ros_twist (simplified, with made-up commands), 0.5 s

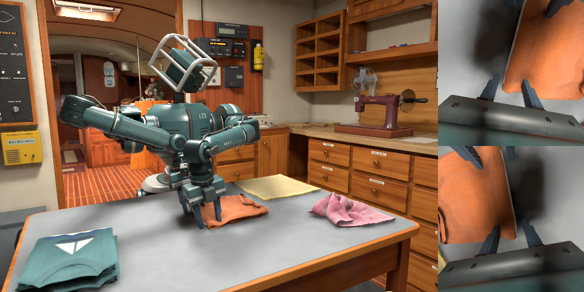R 374 -77 819, 20 17 -97, 0 -99 -17, 47. L 503 -76 818, -6 16 -99, -1 99 16, 46. Base. Camera 1260 -385 1165, -90 41 -16, 42 91 -2

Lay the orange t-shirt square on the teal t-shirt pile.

right_twist: {linear: {x: 0.001, y: 0.005, z: -0.003}, angular: {x: 0.07, y: 0.01, z: 0.00}}
right_gripper: {position: 0.036}
left_twist: {linear: {x: 0.000, y: 0.006, z: -0.002}, angular: {x: 0.06, y: 0.01, z: 0.00}}
left_gripper: {position: 0.036}
cmd_vel: {linear: {x: 0.000, y: 0.000}, angular: {z: 0.000}}
